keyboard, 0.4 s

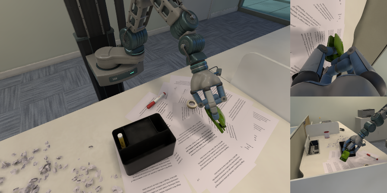R 234 451 343, 30 69 -66, -26 -61 -75, 17, tips 0 -14 157, -14 0 121, 0 23 161, 23 0 95. Camera 594, -3 72 69, 100 4 0

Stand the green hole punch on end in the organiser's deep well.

> a41 r23 s18 k3 q19 j15 x15
